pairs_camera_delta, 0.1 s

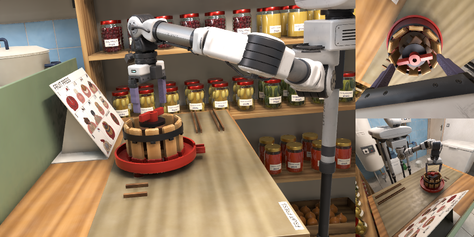R -81 -44 1041, 8 96 28, 58 -27 77, 110. Base. Camera 432, -8 -96 -27

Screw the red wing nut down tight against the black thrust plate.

position x=-16 y=-40 z=-2 | base forward=+0 left=+0 turn_left=+0.0
